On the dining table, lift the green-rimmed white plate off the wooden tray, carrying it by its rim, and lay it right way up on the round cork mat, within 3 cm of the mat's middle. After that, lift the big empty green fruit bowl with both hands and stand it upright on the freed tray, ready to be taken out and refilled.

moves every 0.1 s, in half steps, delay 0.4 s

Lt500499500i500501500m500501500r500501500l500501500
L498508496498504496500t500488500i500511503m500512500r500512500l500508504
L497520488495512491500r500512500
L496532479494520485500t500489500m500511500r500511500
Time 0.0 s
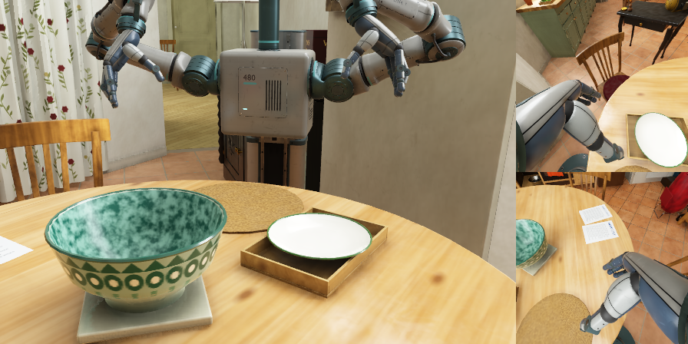C518 R433536505552581471416542465093t515490622i521603619m504605623r487605619l472601598e389515600 L558527482469587462405474516093t515510622i521397619m504395623r487394619l472398598e617509548

L495540473490528481500t500488500i500509502m500512500r500510500l500505502
L491546471489532477500t500489500i500518501m500512500r500511500l500506502
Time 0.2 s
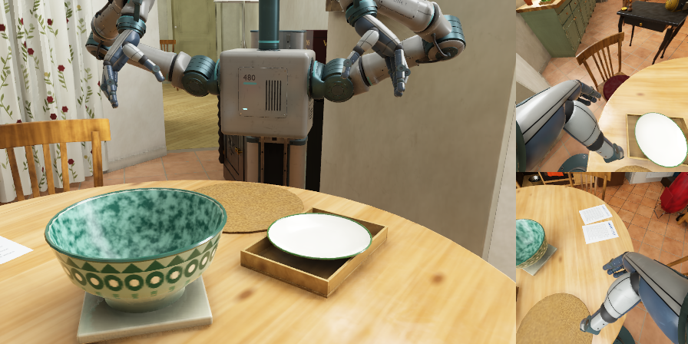C518 R433536505552581471416542465093t515490622i521603619m504605623r487605619l472601598e389515600 L558527482470587462405475518093t515507622i521400620m504398623r487398620l472401599e617510547

L487550470489534475500t500491500m500512500r500510500
L485550470487536474500t500494500i500510500m500512500r500510500l501504502
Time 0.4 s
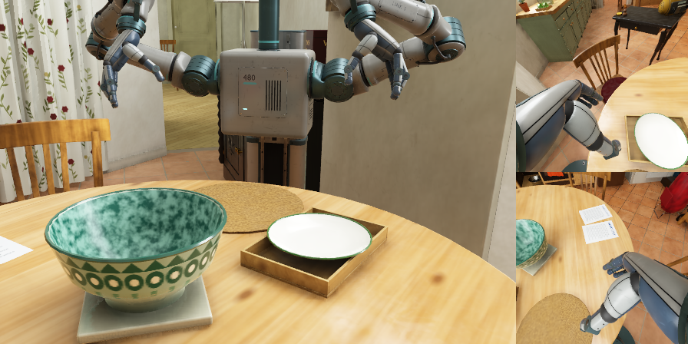C518 R433536505552581471416542465093t515490622i521603619m504605623r487605619l472601598e389515600 L558531479472588462405481525077t515498622i521407622m504407623r487407620l472406602e617511547

L483550472485538474500t500495500i500509500m500512500r500511500l501503501
L479548475487538474500t500495500i500511500m500513500r500512500l500505502
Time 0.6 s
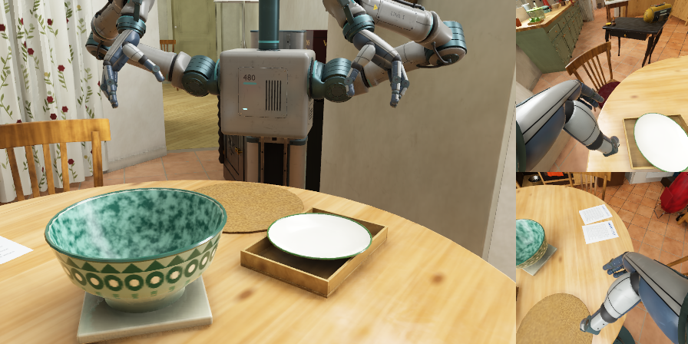C518 R433536505552581471416542465093t515490622i521603619m504605623r487605619l472601598e389515600 L557535476475589461408490537061t515491622i521415623m504415623r488413620l472409603e618514546

L476548479487536474500t500494500i500507500m500506500r500511500l500508502
L472548481487536474500t500492500i500505500m500505500l500507502
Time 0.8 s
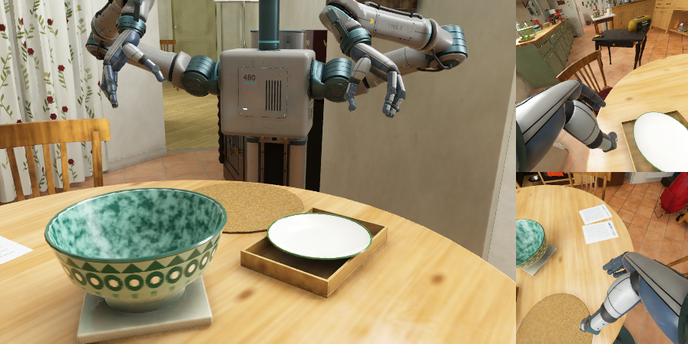C518 R433536505552581471416542465093t515490622i521603619m504605623r487605619l472601598e389515600 L556541473479589460413501549049t515487622i521424623m504422623r488419620l472412604e618516546

L470548484487536474500t500492500l500509502
L469548488485536474500t500490500l500510501
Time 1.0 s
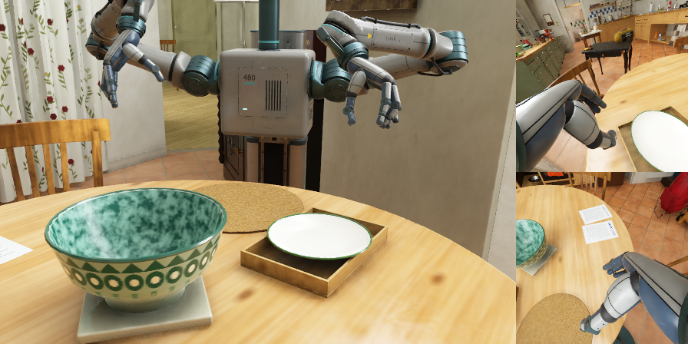C518 R433536505552581471416542465093t515490622i521603619m504605623r487605619l472601598e389515600 L553546470482589459422512561039t515484622i521430623m504430623r488427620l473414605e619519545

L467548492485536474500t501490497i500507499m500504499l500511501
L464552498487538474500t500496500i500501500m500500499l500504500
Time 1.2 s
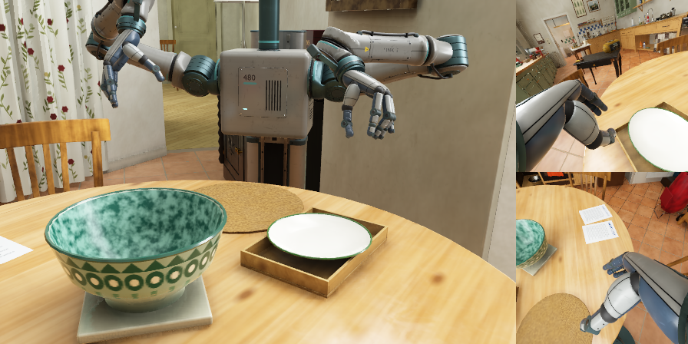C518 R433536505552581471416542465093t515490622i521603619m504605623r487605619l472601598e389515600 L551551467485589456432523570032t515480622i521433623m504433623r488433620l472420607e619520544

L463552504487538474500i500499500m500499500l500504500
L463554508487536474500t499501501l500502500
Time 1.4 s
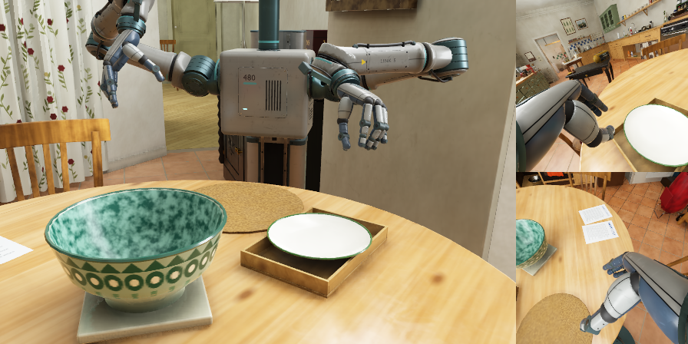C518 R433536505552581471416542465093t515490622i521603619m504605623r487605619l472601598e389515600 L547557466488588453445533577025t515474622i521435623m504435623r488434620l472425608e619522543

L460554513487536474500e495516487
L462552516489534475500e497516488
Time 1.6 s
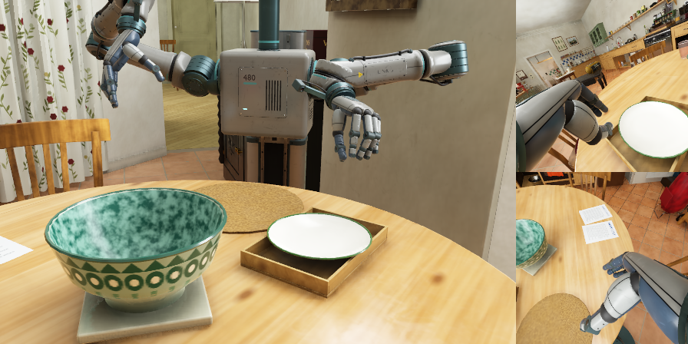C518 R433536505552581471416542465093t515490622i521603619m504605623r487605619l472601598e389515600 L543562465490586451460542582016t516469621i521438623m504437622r488434620l472431608e619523542

L470546519490530479500
L476536517492524485500
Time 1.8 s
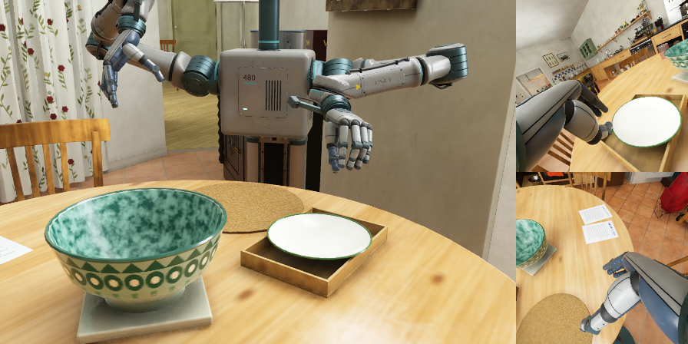C518 R433536505552581471416542465093t515490622i521603619m504605623r487605619l472601598e389515600 L540566466492585448472548583020t515470622i521436623m504435623r488434620l472432608e619524542

L484526514495516489500
L491516509497508494500
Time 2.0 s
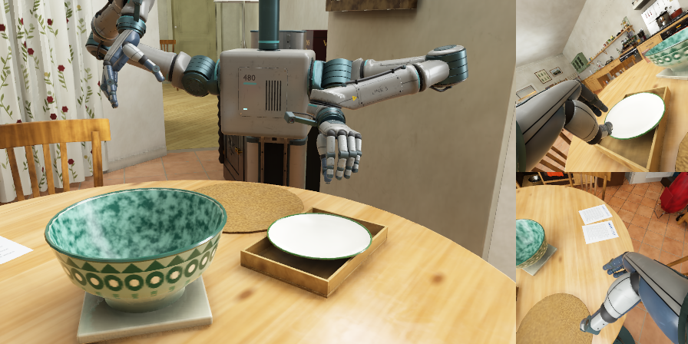C518 R433536505552581471416542465093t515490622i521603619m504605623r487605619l472601598e389515600 L535573467494583445492555583020t515470622i521436623m504435623r488434620l472433608e618526540

hold
hold
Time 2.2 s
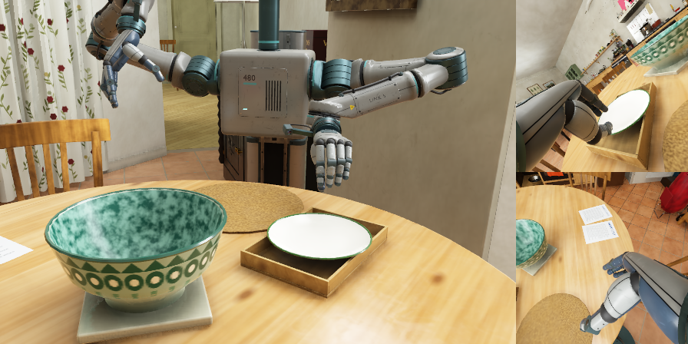C518 R433536505552581471416542465093t515490622i521603619m504605623r487605619l472601598e389515600 L532577469494581442504558581020t515470622i521435623m504435623r488434620l472433608e618527539

L500502498
L501518490
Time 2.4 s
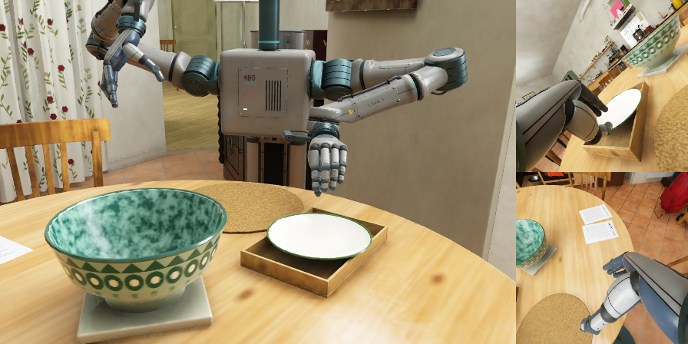C518 R433536505552581471416542465093t515490622i521603619m504605623r487605619l472601598e389515600 L531579470494581442508559580020t515470622i521435623m504435623r488434620l472433608e617527538

L502534482
L501540478
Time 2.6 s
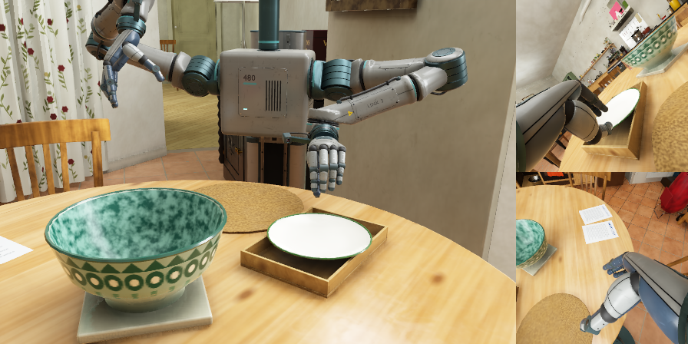C518 R433536505552581471416542465093t515490622i521603619m504605623r487605619l472601598e389515600 L531579470494581441508559580020t515470622i521435623m504435623r488434620l472433608e617527538

L499538478
L497532473
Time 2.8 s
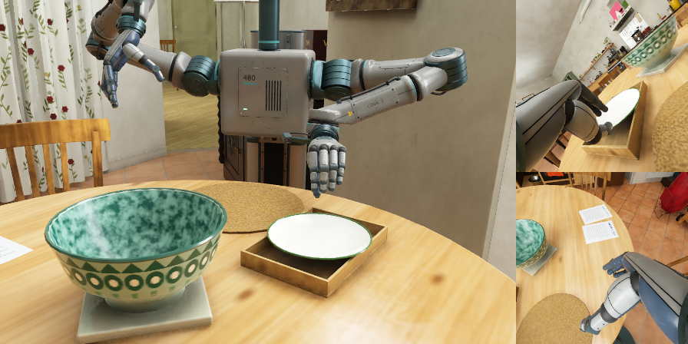C518 R433536505552581471416542465093t515490622i521603619m504605623r487605619l472601598e389515600 L531581470494581441508559580020t515470622i521435623m504435623r488434620l472433608e616527537

L498524470
L497518471
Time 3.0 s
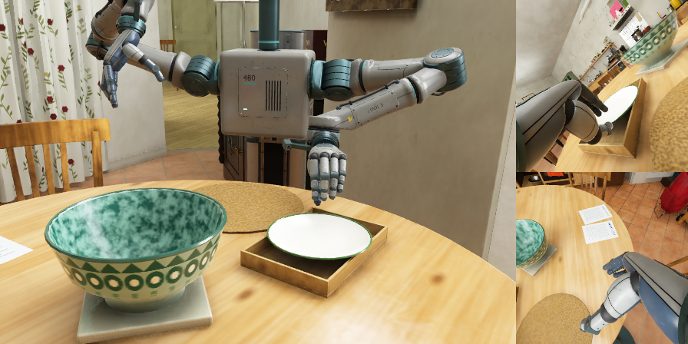C518 R433536505552581471416542465093t515490622i521603619m504605623r487605619l472601598e389515600 L531585467494581441508559580020t515470622i521435623m504435623r488434620l472433608e615527535

L499512478
L500506486
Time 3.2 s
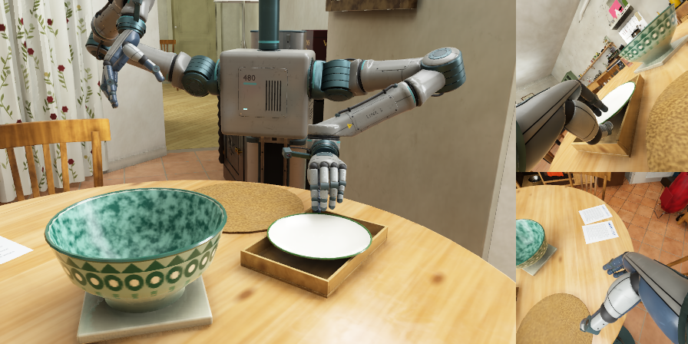C518 R433536505552581471416542465093t515490622i521603619m504605623r487605619l472601598e389515600 L531589464494581441508559580020t515470622i521435623m504435623r488434620l472433608e612527532

L499502492t500495500i500506499m500505500r500506500l500508500
L500498496496502500500
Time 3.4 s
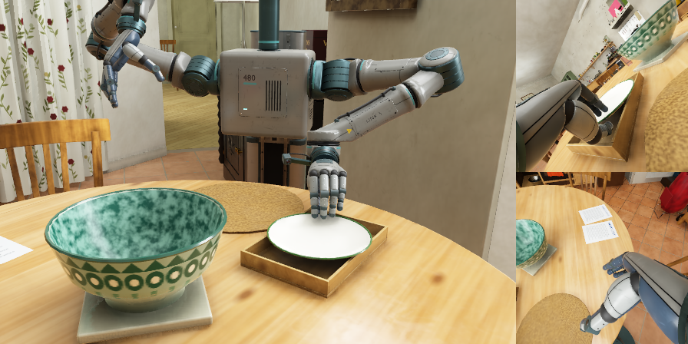C518 R433536505552581471416542465093t515490622i521603619m504605623r487605619l472601598e389515600 L531591461494581441508559580020t515470622i521435623m504435623r488434620l472433608e611527530

L500496500492502501500t500495500i500505499m500505500r500507499l500508499
L502496504488500501500t500496500i500505499m500505500r500507499l500507499
